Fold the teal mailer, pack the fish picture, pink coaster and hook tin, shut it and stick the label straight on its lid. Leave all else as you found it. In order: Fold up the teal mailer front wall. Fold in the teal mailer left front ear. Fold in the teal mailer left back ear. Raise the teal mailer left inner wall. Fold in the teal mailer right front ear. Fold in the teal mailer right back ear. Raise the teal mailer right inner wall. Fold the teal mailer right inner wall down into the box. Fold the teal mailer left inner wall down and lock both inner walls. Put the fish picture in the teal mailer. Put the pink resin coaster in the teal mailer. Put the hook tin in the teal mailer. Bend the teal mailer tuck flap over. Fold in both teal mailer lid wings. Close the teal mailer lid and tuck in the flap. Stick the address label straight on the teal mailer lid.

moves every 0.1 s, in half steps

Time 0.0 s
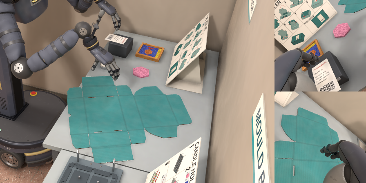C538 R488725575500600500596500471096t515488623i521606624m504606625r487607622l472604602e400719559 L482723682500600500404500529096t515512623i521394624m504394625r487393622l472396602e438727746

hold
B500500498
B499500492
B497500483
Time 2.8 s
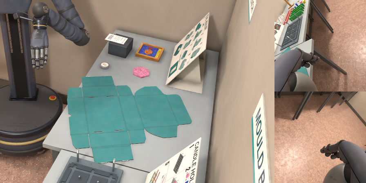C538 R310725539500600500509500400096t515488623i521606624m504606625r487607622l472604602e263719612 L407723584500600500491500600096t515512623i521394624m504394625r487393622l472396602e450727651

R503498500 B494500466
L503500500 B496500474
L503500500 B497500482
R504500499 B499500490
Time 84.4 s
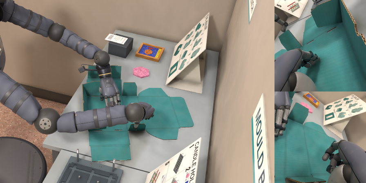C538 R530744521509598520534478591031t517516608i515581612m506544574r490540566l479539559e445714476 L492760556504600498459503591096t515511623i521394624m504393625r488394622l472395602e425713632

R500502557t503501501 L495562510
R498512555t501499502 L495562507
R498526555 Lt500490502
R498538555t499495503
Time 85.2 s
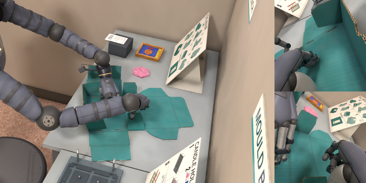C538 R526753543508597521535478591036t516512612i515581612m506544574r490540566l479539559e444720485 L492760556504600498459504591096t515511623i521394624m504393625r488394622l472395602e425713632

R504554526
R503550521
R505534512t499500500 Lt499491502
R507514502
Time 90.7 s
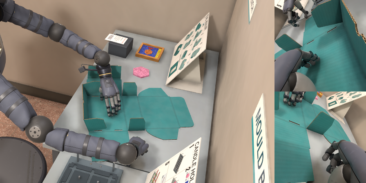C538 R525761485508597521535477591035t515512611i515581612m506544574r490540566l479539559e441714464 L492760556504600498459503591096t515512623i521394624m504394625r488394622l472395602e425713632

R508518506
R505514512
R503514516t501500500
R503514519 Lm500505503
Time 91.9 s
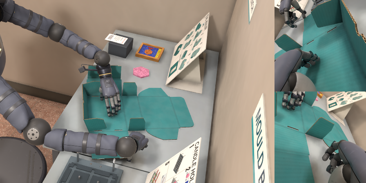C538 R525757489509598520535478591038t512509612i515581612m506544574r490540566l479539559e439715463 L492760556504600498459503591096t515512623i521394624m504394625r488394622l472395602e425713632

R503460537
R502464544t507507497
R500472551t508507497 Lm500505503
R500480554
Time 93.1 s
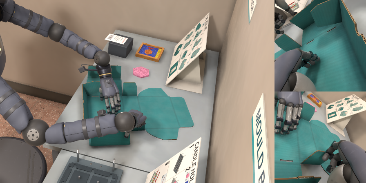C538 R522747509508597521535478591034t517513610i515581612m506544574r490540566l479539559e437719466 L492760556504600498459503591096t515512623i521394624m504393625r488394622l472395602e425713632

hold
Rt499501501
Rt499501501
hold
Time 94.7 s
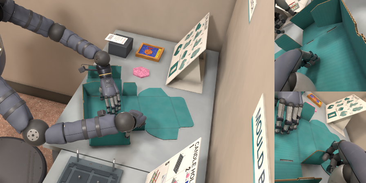C538 R522747509508598520534478591034t515513611i515579611m506544574r490540566l479539559e437719465 L492760556504600498459503591096t515512623i521394624m504393625r488394622l472395602e425713632

R503512492497496503500t501499500i501496497
R503512492497496503500t501500500i501495500
R503514492497496503500
R502514493496496504500i501495500
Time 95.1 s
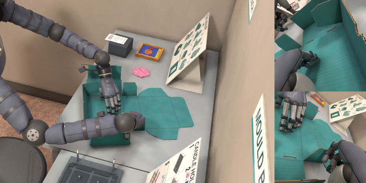C538 R520748507507598519532480593031t514512611i517573608m506544574r490540566l479539559e437719465 L492760556504600498459503591096t515512623i521394624m504393625r488394622l472395602e425713632

R503512492496494504500i500495500
R503512492496494501500i500495500
R503512492496496501500i500495500
R502512493497496503500i501495500
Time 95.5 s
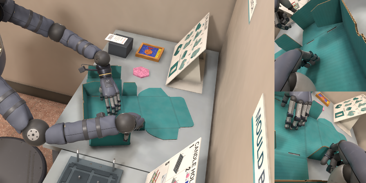C538 R519749506506599515528484594028t514512611i517567608m506544574r490540566l479539559e438718464 L492760556504600498459503591096t515512623i521394624m504393625r488394622l472395602e425713632

R503512492497496503500i501495500
R503512492497496503500i501495500
R503512492497496503500i501495500
R502512493497496503500i500495500 Lm500507504
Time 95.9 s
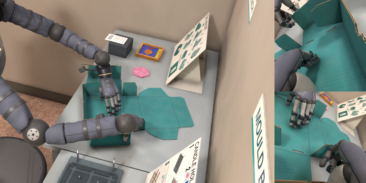C538 R518750504504599513526486596025t514512611i519560608m506544574r490540566l479539559e438718464 L492760556504600498459503591096t515512623i521394624m504393625r488394622l472395602e425713632

R502512493496496501500i500495500
R502512493496494501500i500495500
R503512492497494503500i501495500
R503512492497496503500t500501499i500499500
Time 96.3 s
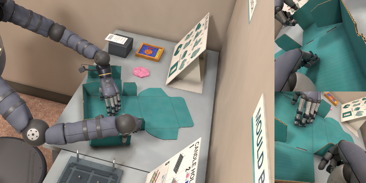C538 R517750502503599511522489597022t515512611i519554608m506544574r490540566l479539559e438717463 L492760556504600498459503591096t515512623i521394624m504393625r488394622l472395602e425713632

R502512493496496504500t501506498i501498497m500500499r500500499
R502512493496496504500t501511497i501494495m500500497r500500497l500500498
Rt502516497i502490493
Rm500500497r500500497l500500497
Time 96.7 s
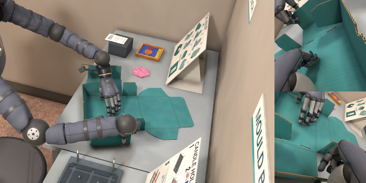C538 R516751501502600508520492598009t515522609i520548603m506543572r490540564l479539558e438716463 L492760556504600498459503591096t515512623i521394624m504393625r488394622l472395602e425713632

R508508500500500500500t503514493i502489496m500500497r500500497
R508504503t503516491i502491498m500500497r500500497l501501498
R506488513493500504500t502514491i501493498m500500497r500500497l501501498 Lm501506503
R504468526486500505500m500500497l500501498
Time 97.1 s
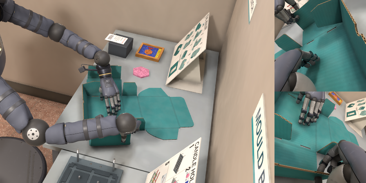C538 R516750501502600506519494598000t516529610i521544603m506544569r490541560l479540555e439716463 L492760556504600498459503591096t515512623i521394624m504394625r488394622l472395602e425713632

R505460541483500505500i502492495m500500497r500501497l500500498
R504462550481500506500m500500497l500500498
R502470557481502506500i502492494m500500497r500501498l500501498
R502476562483502505500 L495562510
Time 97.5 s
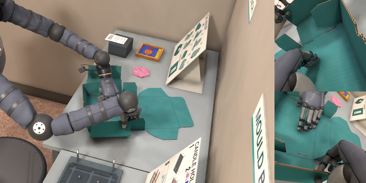C538 R514740508499600490519510598002t515529611i521543604m506547566r490541557l479541552e443712466 L492760556504600498459503591096t515512623i521394624m504394625r488394622l472395602e425713632

R502484565484502506500
R502490565486502505500i502491492m500499499r499501499
R503498561491502505500
R504506558
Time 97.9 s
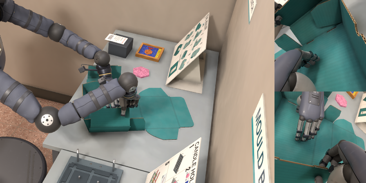C538 R512736520497598479519521596002t514529611i520546606m506547564r490542556l478542551e448709474 L492760556504600498459503591096t515512623i521394624m504393625r488394622l472395602e425713632

R504512555i503489490m500498499r500501499
R504516550
R508518533
Rt505512489i503486488 L495562507
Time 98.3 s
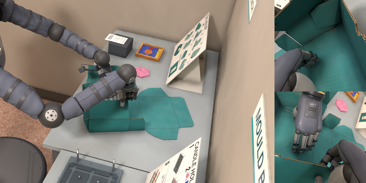C538 R511735530497598478518522596003t514529611i520548607m506547563r490543556l478542551e449709479 L492760556504600498459503591096t515511623i521394624m504393625r488394622l472395602e425713632

hold
hold
Lm501507503
Lt501496500
hold
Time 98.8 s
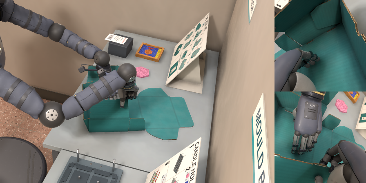C538 R511734530497598478518522596003t514529611i520547607m506547563r490543556l478542551e449709479 L492760556504600499459503591096t515512622i521394624m504393625r488394622l472395602e425713631

Rt505512490i503486487
Lt501495502m502508504
hold
R511522498
Lt501495501
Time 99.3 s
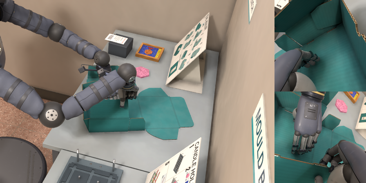C538 R511734530497598478518522596003t514529611i520547607m506546563r490543556l478542551e449709479 L492760555504600498459503591096t515513622i521394624m504394625r488394622l472395602e425713631

hold
Lt502495501
Rt506511491i504486486 Lm502506504
hold
hold
Lm501507503
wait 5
Ri504485485
hold
hold
hold
hold
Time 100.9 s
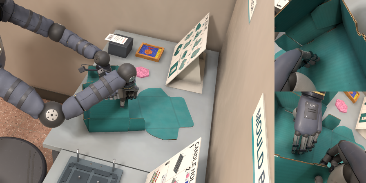C538 R511734530497598478518522596003t514529611i520547606m506546563r490543556l478542551e449709479 L492760556504600498459503591096t515512622i521394624m504394625r488394622l472395602e425713632

hold
hold
hold
Rt506510492
Lm501506503
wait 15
R514520480t505508496i503488489m500499500
R518518460507502502500t502503498i501495496m500500501
R520516450510502502500t500499500i500501501m500500501
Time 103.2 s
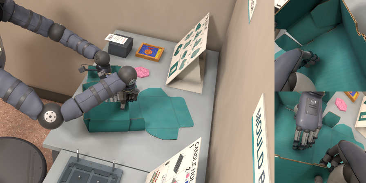C538 R511735525497598480518520596003t514529611i520548607m506546563r490543556l478542551e449709477 L492760556504600498459503591096t515512622i521394624m504394625r488394622l472395602e425713631

R520512450513502499500t500498500i500502501 Lm501506503
R520510447520502498500t500496499i499503501
R518508442530502498500t500495500i499504501 Lt501495501
R516506440534500496500t501492497i498517500m500499504r500498504l500499502
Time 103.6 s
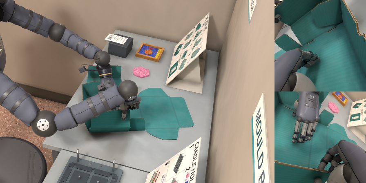C538 R514735515500600496519504598010t515523611i519552608m506546564r490543556l478542551e445711469 L492760556504600498459503591096t516513622i521394624m504394625r488394622l472395602e425713632

R516504440533500495500t501491498i498518500r500499504l501498506
R517488447529500496500t501497498i498514500m500499505r500498507l500499504 Lt500495501
R518472457521500497500t501503498i499506500m500500505
R528462486507500499500t501507498m500499505r500501503l500500502 Lm500505503
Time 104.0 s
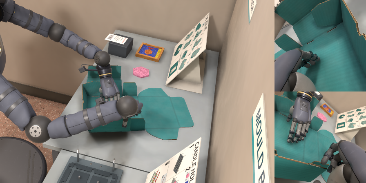C538 R516730505503599515519485597021t516520607i517569608m506545570r490540563l478540556e441712463 L492760555504600498459503591096t515513622i521394624m504394625r488394622l472395602e425713632

R540470515494498502500m500499504r500500502
R556494551480496504500m500499503r500500502
R568520573471496507500l500500501
R564540572471498507500r500500501
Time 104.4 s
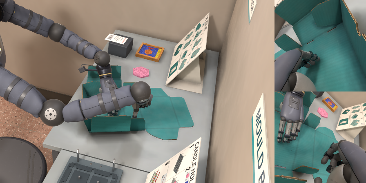C538 R526728516500600500516500599017t516525607i517569608m506544574r490541565l478540558e451702474 L492760555504600498459503591096t515513622i521394624m504394625r488394622l472395602e425713632

R552554555476498506500l501500501
R535562533483498502500 Lm500505504
R523564517 Lt500495501
R514566504497500500500l500499501
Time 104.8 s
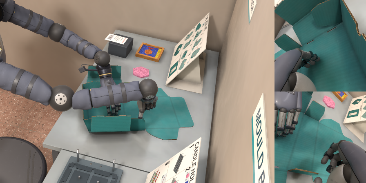C538 R531739522499599490516510598017t516525607i517569608m506544574r490541566l479540559e456696487 L492760555504600498459503591096t515513622i521394624m504394625r488394622l472395602e425713631

R510564499
R510562499
R508558500
R507542499
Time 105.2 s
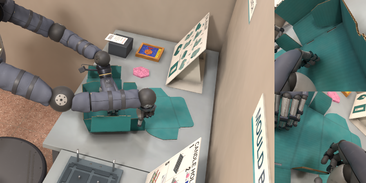C538 R531750522499599490516511598017t516525607i517569608m506544574r490541566l478539560e456699490 L492760556504600498459503591096t515513622i521394624m504394625r488394622l472395602e425713632

hold
hold
Lm500504504
Lt500495501
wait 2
Rt501505500i501495500
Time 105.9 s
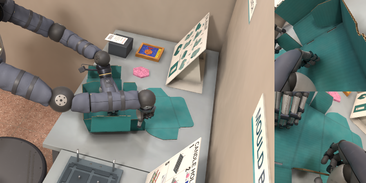C538 R531751522499599490516510598017t517525607i517569608m506544574r490541566l478539560e456700490 L492760556504600498459503591096t515513622i521394624m504394626r488394622l472395602e425713632

Lm500504503
Ri501495500
Ri500495500
Rt500501500i500495500
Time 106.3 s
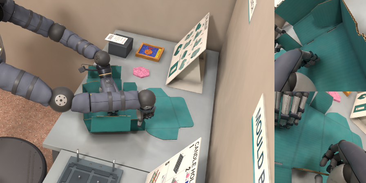C538 R531751522499599490516510598008t517530607i518562608m506544574r490541566l478539560e456700490 L492760556504600498459503591096t515513622i521394624m504394626r488394622l472395602e425713632

Rt500502500i500495500
Rt500503500i501495500
Rt500504500i501495500 Lt499495501
Rt500501500i501495500
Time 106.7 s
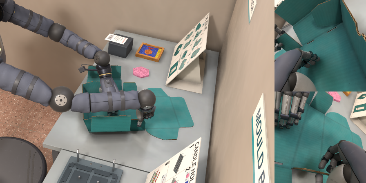C538 R531751522499599490516510598002t517532607i519556608m506544574r490541566l478539560e456700490 L492760556504600498459503591096t515513622i521394624m504394626r488394622l472395602e425713632

Rt500498500i500495500
Rt501501499i500499499 Lm500504502
Rt501504498i501498498m500500499r500500499l501500499
Rt501509496i501494496m500500497r500500497l501500497
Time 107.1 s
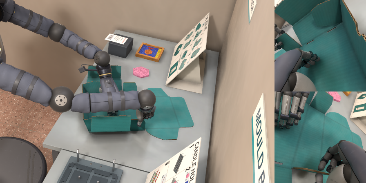C538 R531751522499599490516510598000t518533606i520552607m506544574r490541565l479539559e456700490 L492760555503600498459503591096t515513622i521394624m504394625r488394622l472395602e425713632

Rt501510495i501492495 Lt500495501
Ri501494497m500500497r500500497l501500497
Rt501510496i501493497m500500497r500500497
Rm500500497l501501498
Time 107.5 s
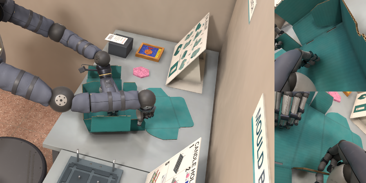C538 R531751522499599490515510598000t517534607i519551607m506545571r490540561l479539555e456700490 L492760555503600498459503591096t515513622i521394624m504394624r488394622l472395602e425713631

Rt501510495m500500497r500500497l500500498 Lm501504504
Rm500500497l500500498
hold
Rm500500497r500501498l500501498
